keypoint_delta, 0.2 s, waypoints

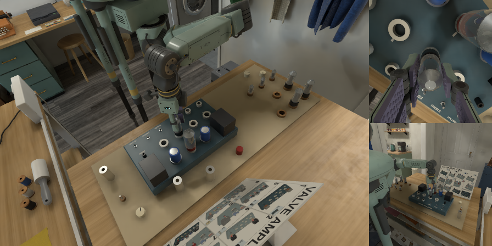R -88 521 424, 0 100 0, -18 0 -98, 28. Base. Camera 655, -9 77 63, 99 12 0

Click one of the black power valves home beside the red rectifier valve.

R500500500498500491502500509 B500500500
